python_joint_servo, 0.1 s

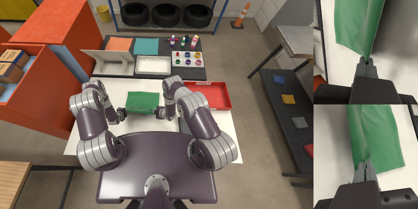R joints -22 83 20 91 -20 -54 -54, 415 19 90, 45 47 -76, 88 -8 48, 7. L joints 21 78 35 84 -21 -55 -100, 424 260 74, 62 -7 -78, -77 8 -63, 5. Torso joints 957. Base. Head 0 63. Camera 7 2 1013, 45 0 -89, 0 -100 0
right.servo_j([-0.380, 1.452, 0.345, 1.595, -0.343, -0.950, -0.939])
right.gripper.move(0.007)
left.servo_j([0.368, 1.367, 0.612, 1.471, -0.359, -0.963, -1.742])
left.gripper.move(0.005)
torso.move(0.957)
base.move(0.000, 0.000, 0.000)
head.move(0.000, 1.099)

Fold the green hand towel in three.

right.servo_j([-0.408, 1.495, 0.354, 1.572, -0.338, -0.940, -0.900])
left.servo_j([0.393, 1.412, 0.616, 1.441, -0.369, -0.957, -1.754])
left.gripper.move(0.000)
